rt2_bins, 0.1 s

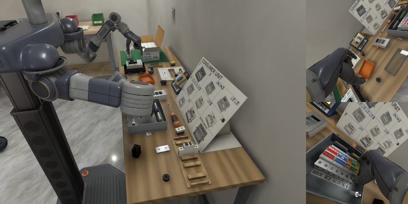R 396 -59 69, 1 0 -100, 100 -3 1, 25, tips 15 19 124, 16 73 125, 6 45 63, -10 43 56, -22 42 51. L 402 397 225, 1 0 -100, -90 43 -1, 49, tips 15 -3 124, 15 -91 126, 6 -44 74, -10 -40 66, -21 -39 60. Base. Camera 315 -818 656, 13 82 -56, 98 -18 -4

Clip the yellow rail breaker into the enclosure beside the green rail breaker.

0 128 128 132 128 128 128 229 128 128 128 128 128 128 128 128 128 128 128 128 128 128 128 128 128 128 128 128 128 126 128 128 128 128 128 128 128 128 128 128 128 128 128 128 128 128 128 128
